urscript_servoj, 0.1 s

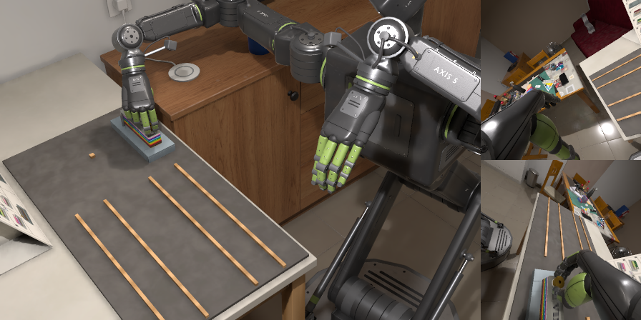R joints 88 106 -87 92 125 -78 -71, 298 -531 928, -2 -1 -100, 59 81 -2, 16, tips 15 31 124, 24 61 125, 6 63 125, -10 40 58, -22 41 52. L joints 131 36 -78 115 99 -101 80, 365 91 1190, 0 0 -100, -100 0 0, 96, tips 15 12 123, 21 -106 124, 4 -106 125, -13 -107 122, -28 -104 102. Torso joints 360. Base. Camera 1082 577 1945, -53 -54 -65, -67 74 -6
servoj([1.5305, 1.8454, -1.5190, 1.5988, 2.1749, -1.3684, -1.2450]) # right
rq_move(213) # right
set_thumb([0.015, 0.031, 0.124]) # right
set_index([0.024, 0.061, 0.125]) # right
set_middle([0.006, 0.063, 0.125]) # right
set_ring([-0.010, 0.040, 0.058]) # right
set_little([-0.022, 0.041, 0.052]) # right
servoj([2.2819, 0.6207, -1.3701, 1.9997, 1.7222, -1.7651, 1.4008]) # left
rq_move(0) # left
set_thumb([0.015, 0.012, 0.123]) # left
set_index([0.021, -0.106, 0.124]) # left
set_middle([0.004, -0.106, 0.125]) # left
set_ring([-0.013, -0.107, 0.122]) # left
set_little([-0.028, -0.104, 0.102]) # left
set_torso([0.360])
set_base([0.000, 0.000, 0.0000])

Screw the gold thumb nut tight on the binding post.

servoj([1.5191, 1.9727, -1.5196, 1.7849, 2.0339, -1.1115, -0.8170]) # right
rq_move(253) # right
set_thumb([0.017, 0.045, 0.119]) # right
set_index([0.022, 0.055, 0.123]) # right
set_middle([0.006, 0.056, 0.122]) # right
set_ring([-0.010, 0.041, 0.057]) # right
set_little([-0.021, 0.041, 0.051]) # right
servoj([2.2807, 0.6210, -1.3710, 2.0025, 1.7207, -1.7638, 1.4026]) # left
set_torso([0.361])
set_base([0.000, 0.000, 0.0002])
